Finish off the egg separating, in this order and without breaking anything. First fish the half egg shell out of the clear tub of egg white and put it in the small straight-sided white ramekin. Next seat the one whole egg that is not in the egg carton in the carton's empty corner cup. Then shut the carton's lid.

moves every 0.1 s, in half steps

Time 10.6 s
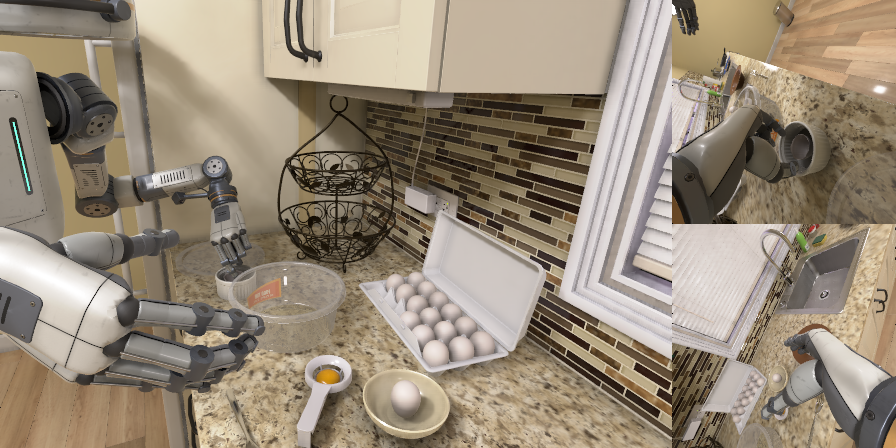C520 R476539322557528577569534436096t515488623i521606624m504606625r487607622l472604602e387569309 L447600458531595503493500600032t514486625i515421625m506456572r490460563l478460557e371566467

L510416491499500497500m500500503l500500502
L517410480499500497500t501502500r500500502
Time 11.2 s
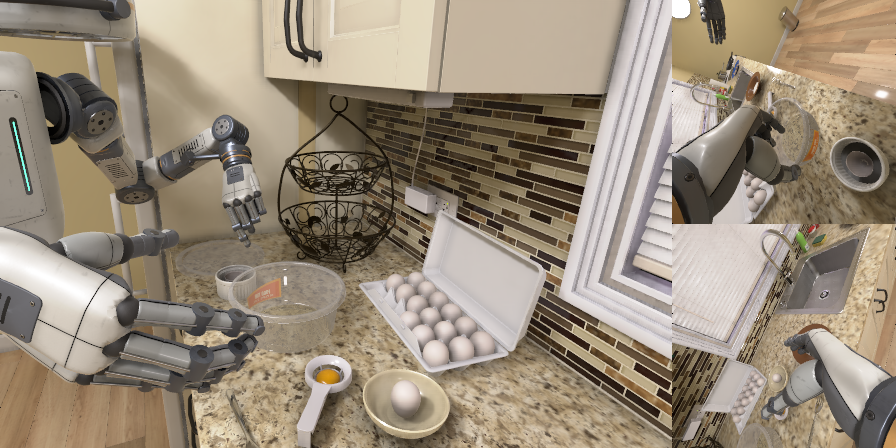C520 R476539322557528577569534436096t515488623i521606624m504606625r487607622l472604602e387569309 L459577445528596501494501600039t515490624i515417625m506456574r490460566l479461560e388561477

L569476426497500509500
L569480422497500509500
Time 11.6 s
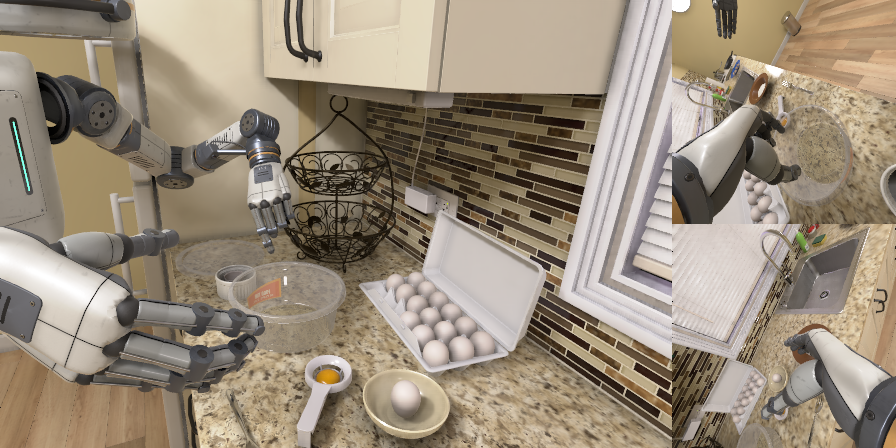C520 R476539322557528577569534436096t515488623i521606624m504606625r487607622l472604602e386569309 L473573428521598501494501600038t515490624i515417625m506456574r490460566l479461560e410553482

L567492419496494505500e591474482
L566496419499494504500e589484467
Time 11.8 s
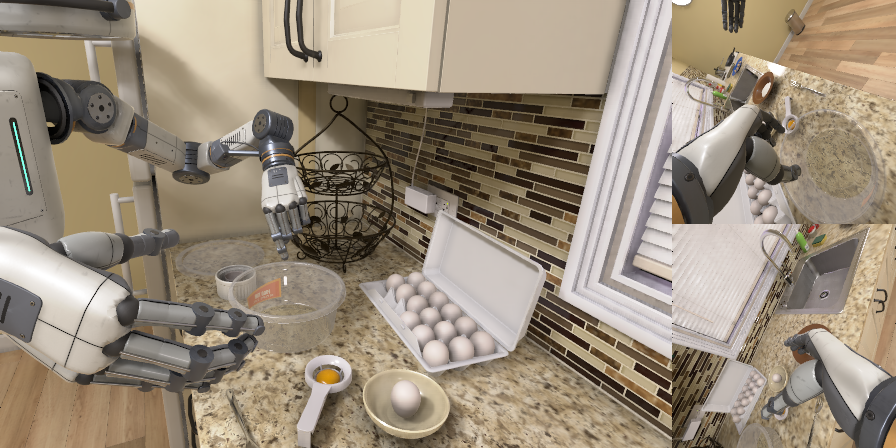C520 R476539322557528577569534436096t515488623i521606624m504606625r487607622l472604602e387569309 L480572420518598501491501600038t515490624i515417625m506456574r490460566l479461560e420550480

L563498420500494500500e581502449
L564500418503494499500
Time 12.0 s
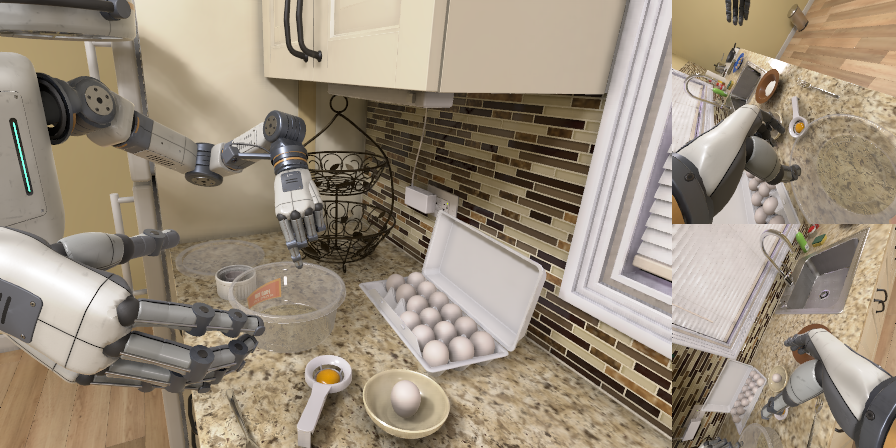C520 R475539322557528577569534436096t515488623i521606624m504606625r487607622l472604602e387569309 L487572412518598502488500599038t515490624i515417625m506456574r490460566l479461560e430550475

L563500414505494497500
L564502412510494497500
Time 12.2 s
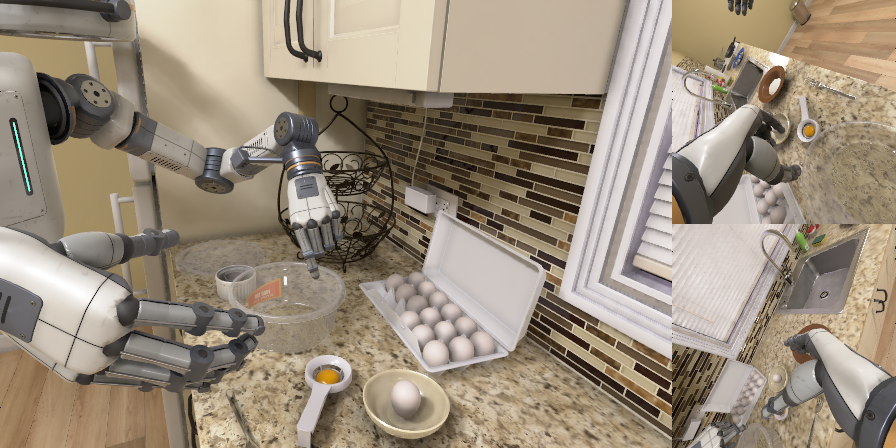C520 R476539322557528577569534436096t515488623i521606624m504606625r487607622l472604602e387569309 L494572403518598506486497599038t515490624i515417625m506456574r490460566l479461560e438551467

L562502411511494498500
L564502412512494496500
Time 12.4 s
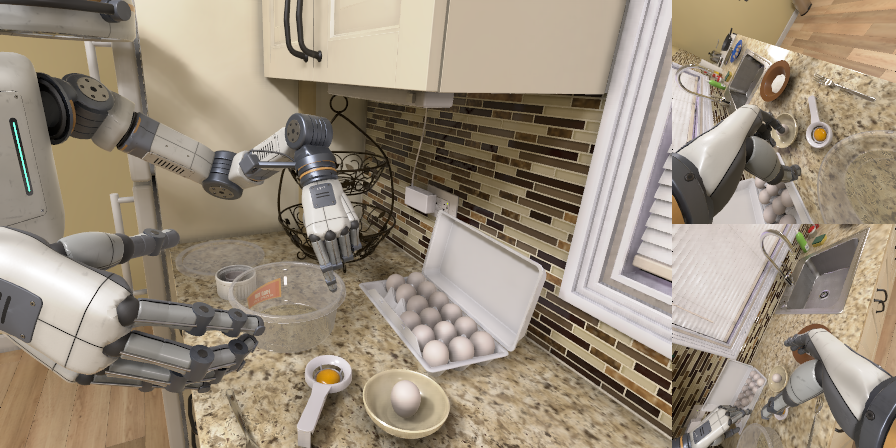C520 R476539322557528577569534436096t515488623i521606624m504606625r487607622l472604602e387569309 L501573394518598511483492598038t515490624i515417625m506456574r490460566l479461560e446550457

L566500410515492494500
L567498413516492491500
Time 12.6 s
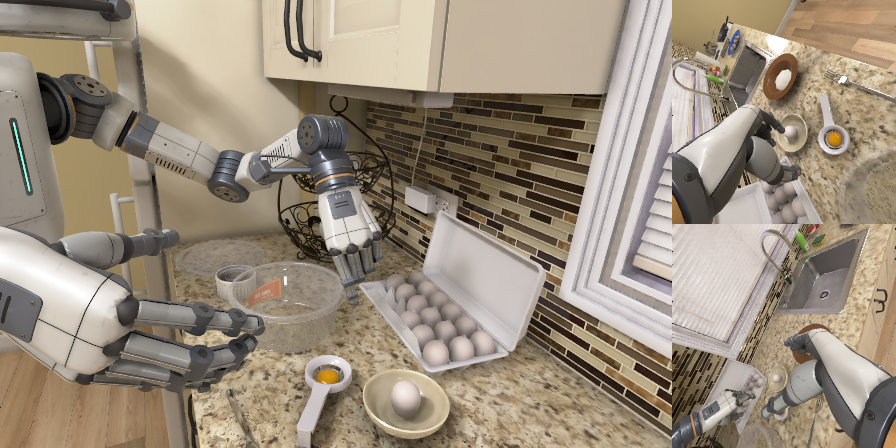C520 R476539322557528577569534436096t515488623i521606624m504606625r487607622l472604602e387569309 L508572385519597517479487597038t515490624i515417625m506456574r490460566l479461560e452548445

L567498415516492491500
L566496417516492489500
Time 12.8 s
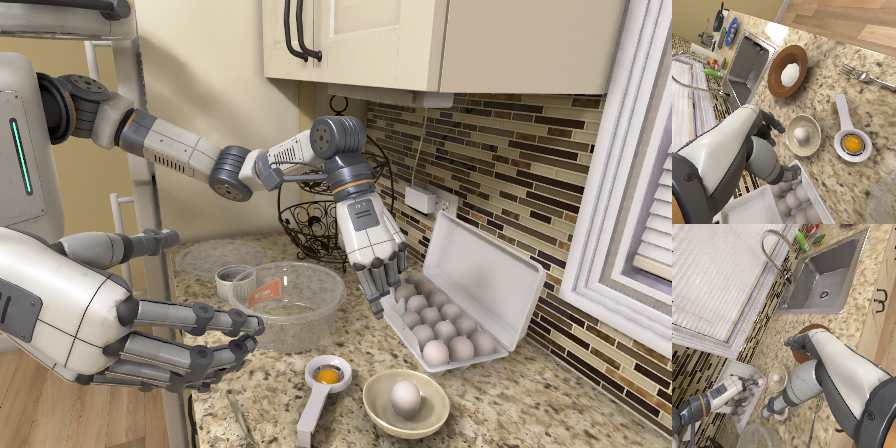C520 R476539322557528577569534436096t515488623i521606624m504606625r487607622l472604602e387569309 L516572377521595524476482595038t515490624i515417625m506456574r490460566l479461560e456544434

L564496422516494489500
L552496435514496490500
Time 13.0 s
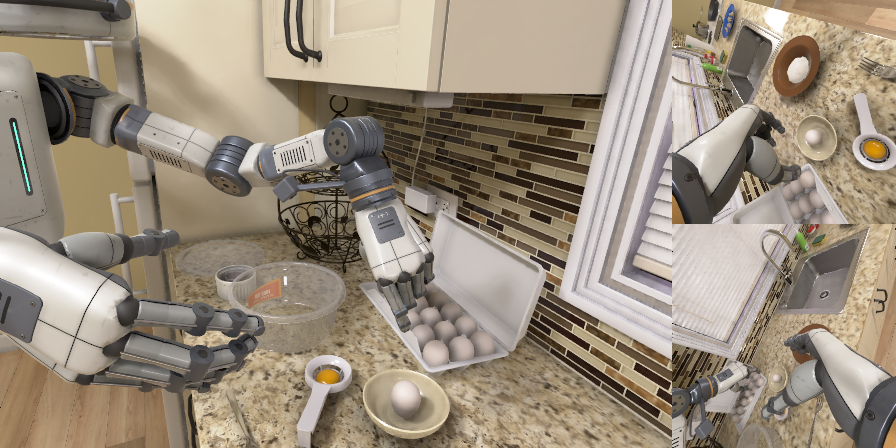C520 R476539322557528577569534436096t515488623i521606624m504606625r487607622l472604602e387569309 L523571370523592530472477593038t515490624i515417625m506456574r490460566l479461560e459538423

L538496451511496493500
L520498473
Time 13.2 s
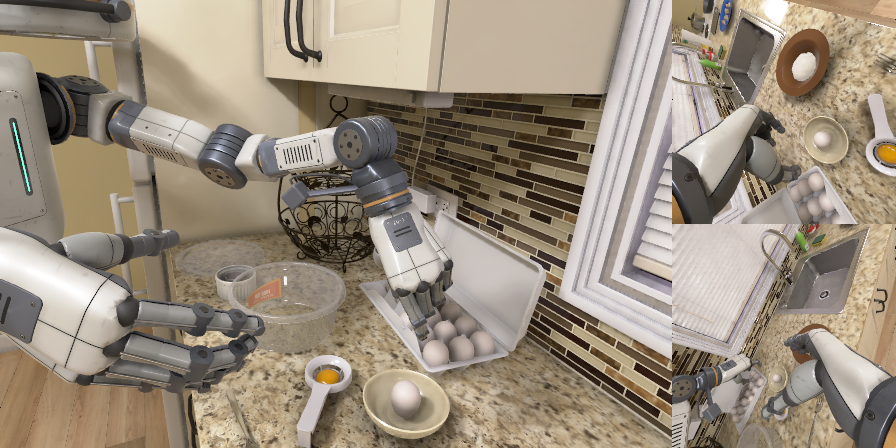C520 R476539322557528577569534436096t515488623i521606624m504606625r487607622l472604602e387569309 L526571366524591534470474592038t515490624i515417625m506456574r490460566l479461560e459532414

hold
L501502498501502498500
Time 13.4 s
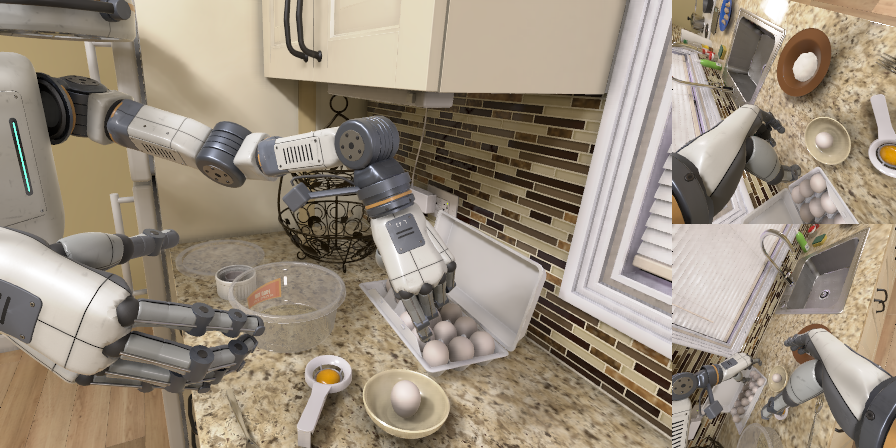C520 R475539322557528577569534436096t515488623i521606624m504606625r487607622l472604602e387569309 L526571365525591534470474592038t515490624i515417625m506456574r490460566l479461560e459531412

L501502498
hold
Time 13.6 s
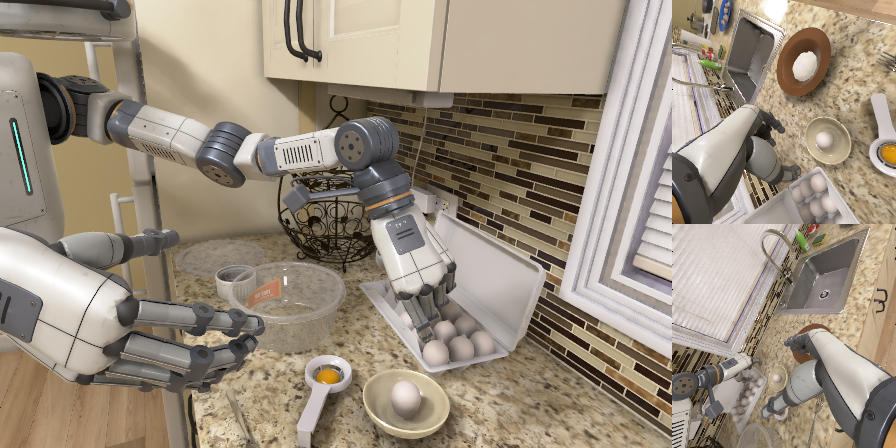C520 R476539322557528577569534436096t515488623i521606624m504606625r487607622l472604602e387569309 L526571365525591534470474592038t515490624i515417625m506456574r490460566l479461560e459531412

hold
R500508500e500510500 L500508500e499512502
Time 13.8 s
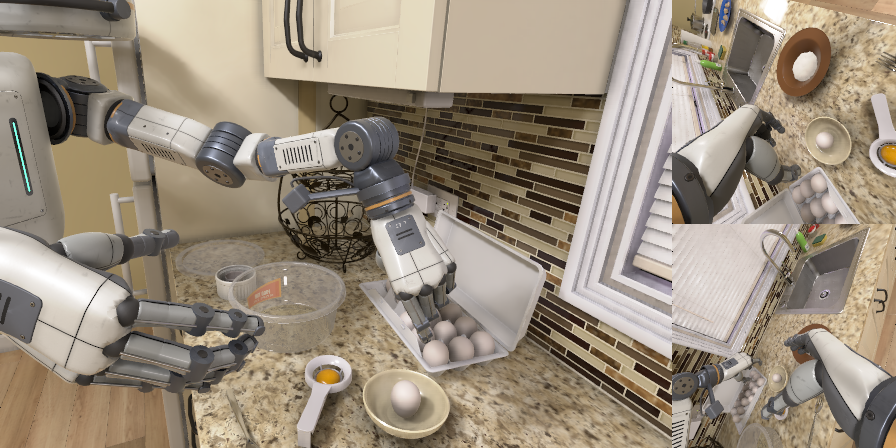C520 R476539322557528577569534436096t515488623i521606624m504606625r487607622l472604602e387569309 L526571365525591534471474592038t515490624i515417625m506456574r490460566l479461560e459531412

R500524500e500524500 L500524500e499528502
R500540500e497538501 L500540500e499540502
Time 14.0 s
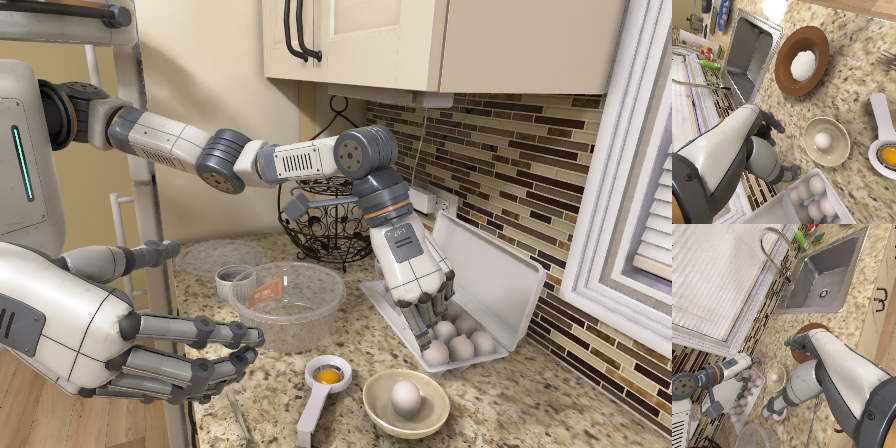C520 R475543322557528577569534436096t515488623i521606624m504606625r487607622l472604602e386572309 L526575365525591534471474592038t515490624i515417625m506456574r490460566l479461560e459534412

R500550500e495544503 L500550500e499546502
R500550500e495544503 L500550500e499546502
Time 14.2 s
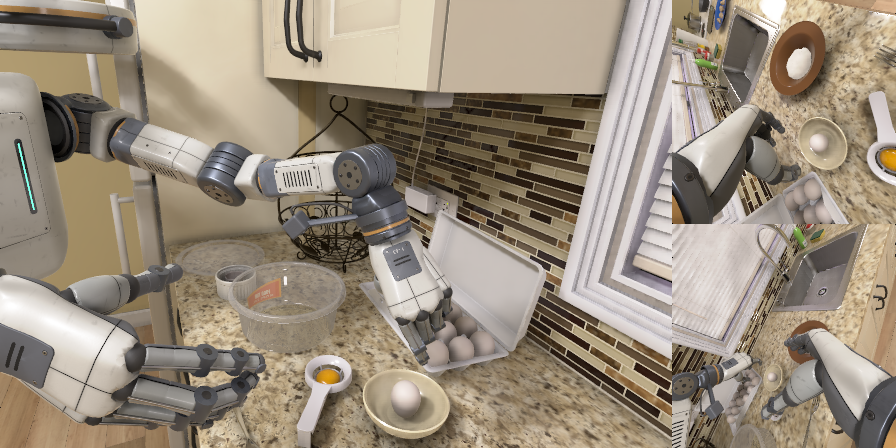C520 R475548322557528577569534436096t515488623i521606624m504606625r487607622l472604602e386577309 L526580365525591534471474592038t515490624i515417625m506456574r490460566l479461560e459539412

R500544500e497542501 L500544500e500542500
R500532500e505536497 L500532500e500538500
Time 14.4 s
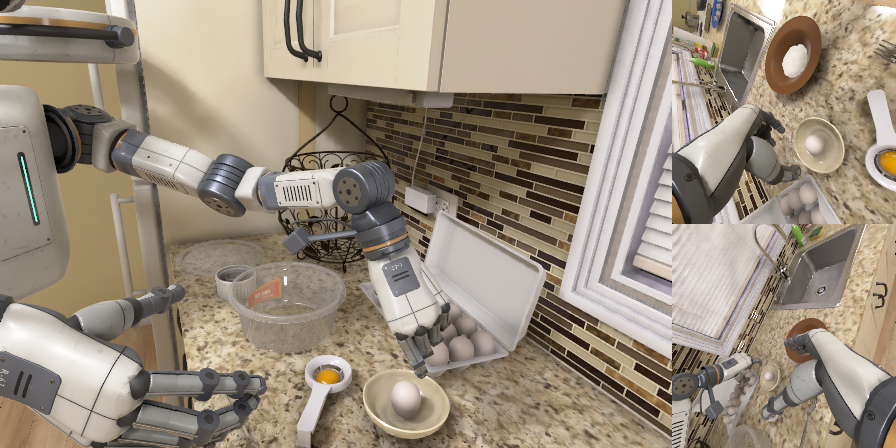C520 R475553322557528577569534436096t515488623i521606624m504606625r487607622l472604602e385582309 L526585365525591534471474592038t515490624i515417625m506456574r490460566l479461560e459544412

R500514500e510522497 L500514500e502522501
hold
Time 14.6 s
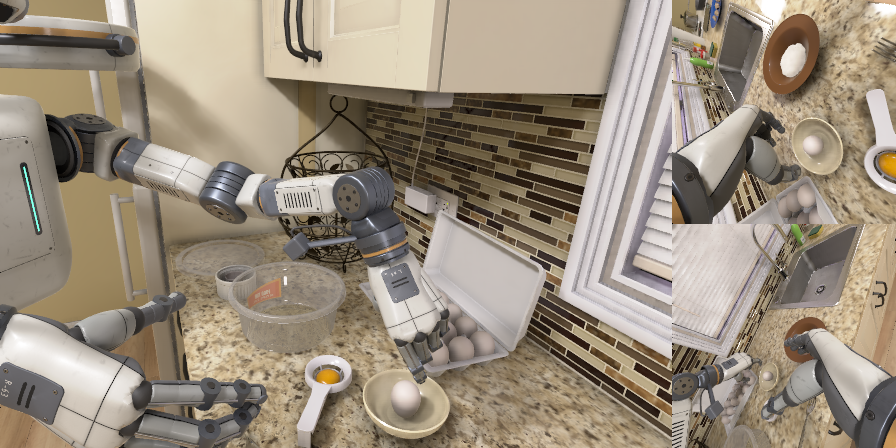C520 R476554322557528577569534436096t515488623i521606624m504606625r487607622l472604602e387585309 L526586365525591534471474592038t515490624i515417625m506456574r490460566l479461560e459547412

L500498500
hold
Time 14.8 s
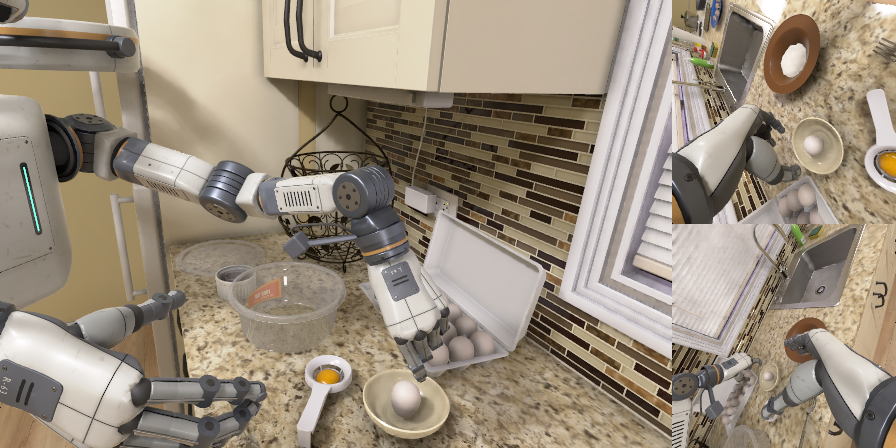C520 R475554322557528577569534436096t515488623i521606624m504606625r487607622l472604602e387584309 L526586365525591534471474592038t515490624i515417625m506456574r490460566l479461560e459546412

hold
L503526503
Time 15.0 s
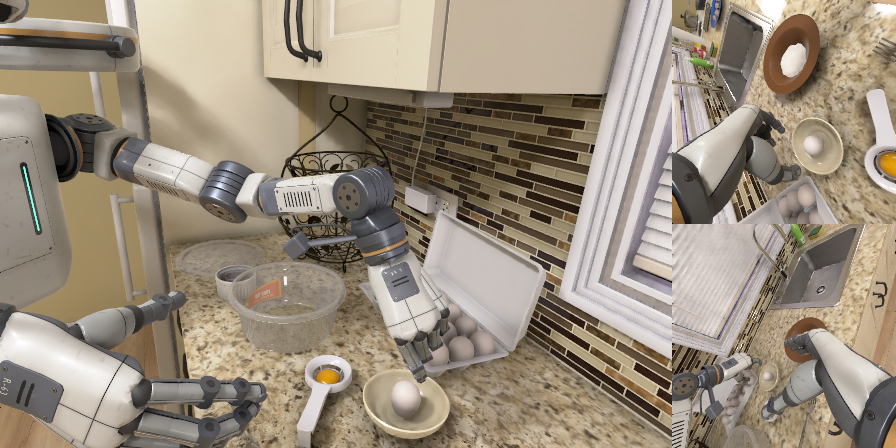C520 R475554322557528577569534436096t515488623i521606624m504606625r487607622l472604602e387584309 L527586365525591534471474592038t515490624i515417625m506456574r490460566l479461560e459546412

L508550509
L509572511
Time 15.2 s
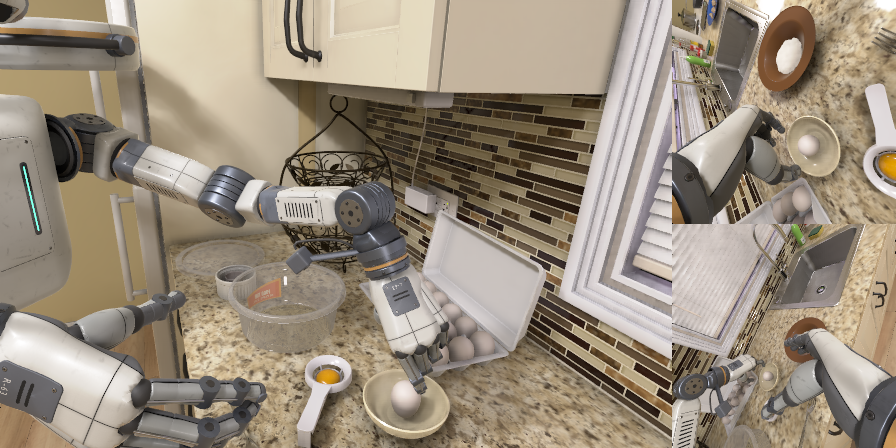C520 R475554322557528577569534436096t515488623i521606624m504606625r487607622l472604602e387584309 L527593366525591534471474592038t515490624i515417625m506456574r490460566l479461560e458548412

L509578510
L506570506
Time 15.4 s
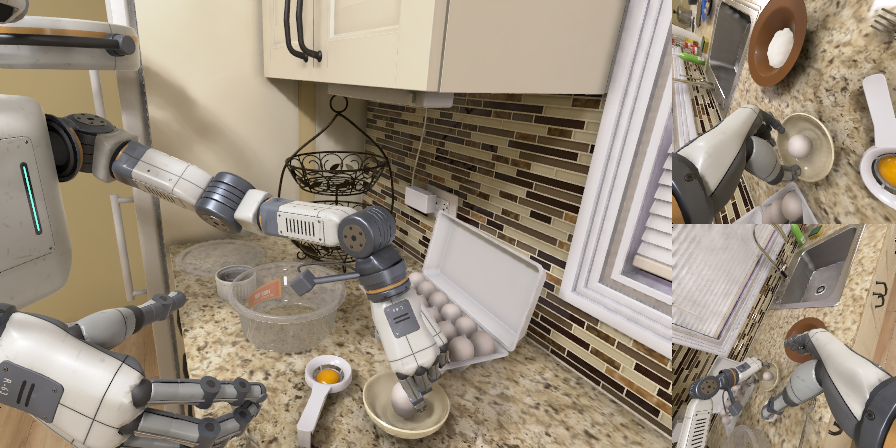C520 R475554322557528577569534436096t515488623i521606624m504606625r487607622l472604602e387584309 L528602367525591534471474592038t515490624i515417625m506456574r490460566l479461560e458551411

L503550503
L500526500
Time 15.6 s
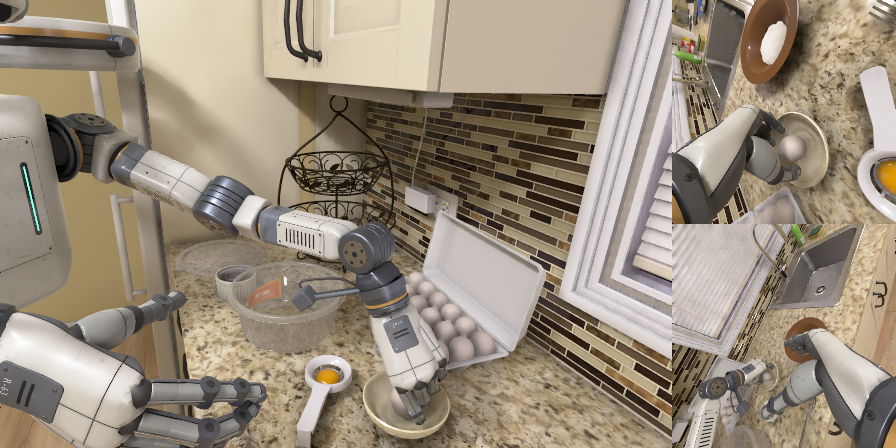C520 R475554322557528577569534436096t515488623i521606624m504606625r487607622l472604602e387584309 L528606368525591534471474592038t515490624i515417625m506456574r490460566l479461560e457552410

L500508500
hold
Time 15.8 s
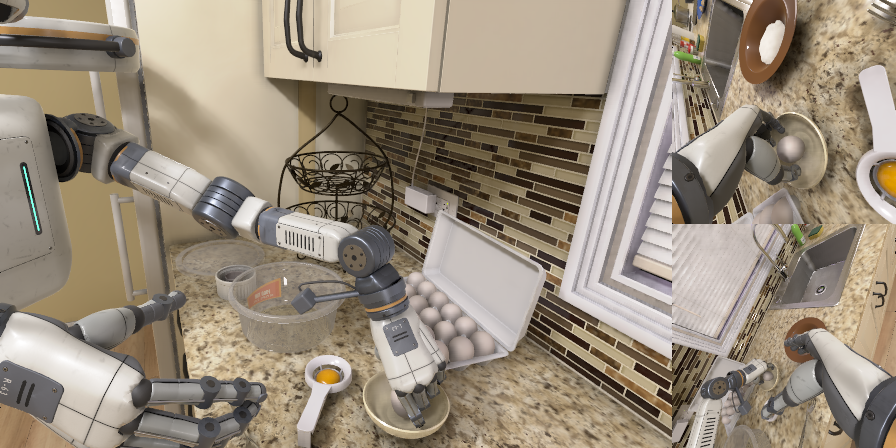C520 R475554322557528577569534436096t515488623i521606624m504606625r487607622l472604602e387584309 L528607367525591534471474592038t515490624i515417625m506456574r490460566l479461560e457552410

hold
Lt500496500i500505500
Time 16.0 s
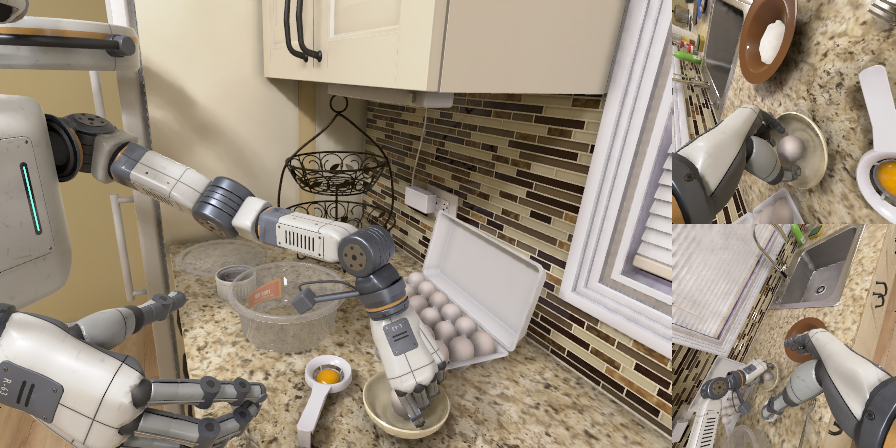C520 R475554322557528577569534436096t515488623i521606624m504606625r487607622l472604602e387584309 L529607367525591534471474592038t515490624i515417625m506456574r490460566l479461560e457553410

hold
Lt500496500i500505500
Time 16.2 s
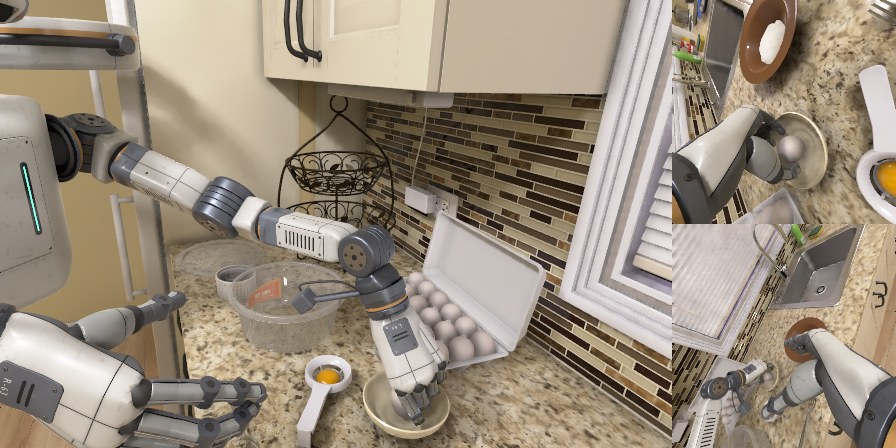C520 R475554322557528577569534436096t515488623i521606624m504606625r487607622l472604602e387584309 L529606367525591534471474592033t515487625i515421625m506456574r490460566l479461560e457553410

Lt500496500i500505500
Li500505500
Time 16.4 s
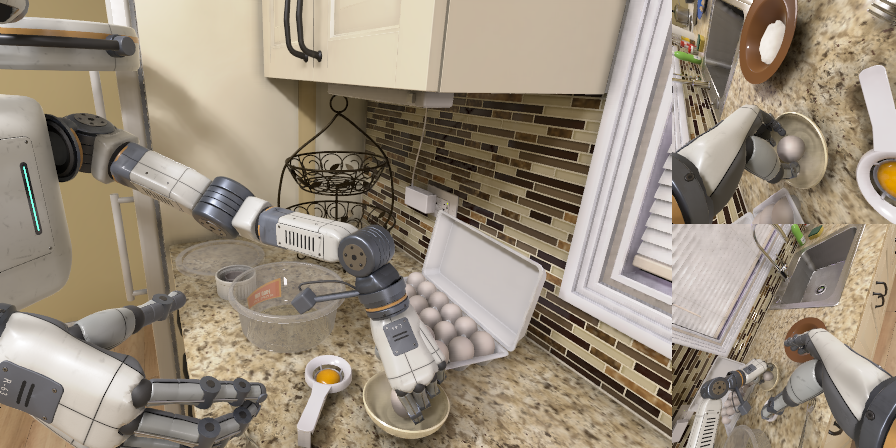C520 R475554322557528577569534436096t515488623i521606624m504606625r487607622l472604602e387584309 L529606367525591534471474592030t515485625i515423625m506456574r490460566l479461560e457553410

Lt500496500i500505500
Lt500496500i500505500
